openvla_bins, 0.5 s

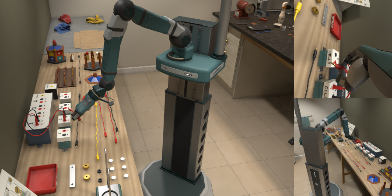R -355 99 1452, -56 58 60, -49 36 -80, 0, tips 18 35 106, 20 55 108, 7 45 63. Base. Camera 947, 1 -86 -50

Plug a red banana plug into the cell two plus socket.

121 126 119 171 73 139 0 128 128 128 128 128 128 128 128 128 128 128 128
